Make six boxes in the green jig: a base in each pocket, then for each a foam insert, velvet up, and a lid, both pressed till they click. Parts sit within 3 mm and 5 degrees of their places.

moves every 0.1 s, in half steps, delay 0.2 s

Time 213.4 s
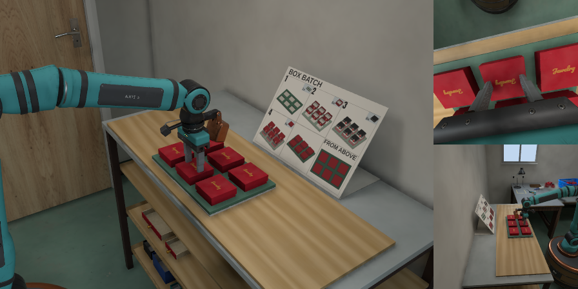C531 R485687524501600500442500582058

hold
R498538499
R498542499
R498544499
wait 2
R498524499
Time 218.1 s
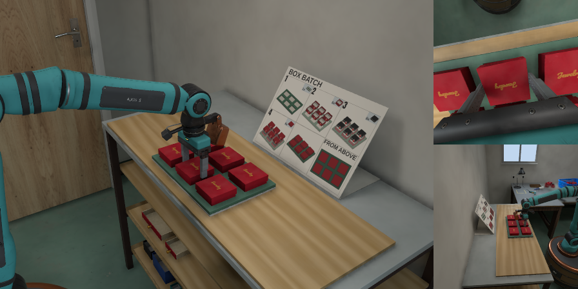C531 R485690524500600500439500579088

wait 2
R498496499
hold
R498496499500500500496
R498498499500504500509
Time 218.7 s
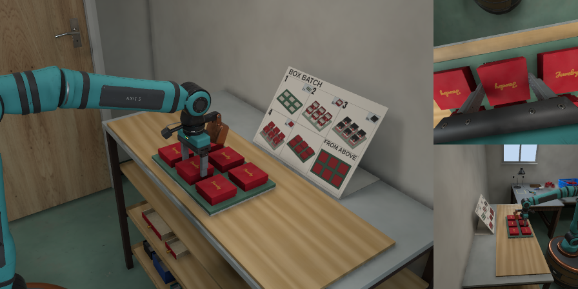C531 R485689524500600500439500579088

R498498499500508500500
R498498499500508500500
R498496499500508500500
R498494499
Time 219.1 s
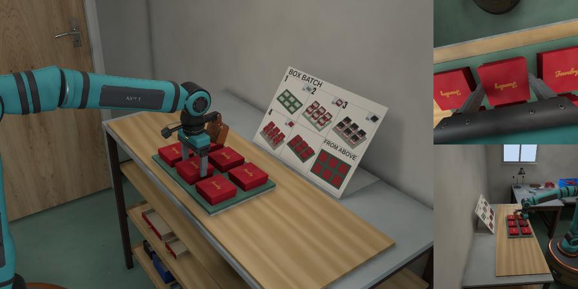C531 R485688524500600500441500580088

R498488499
R498482499
R498472499
R498464499
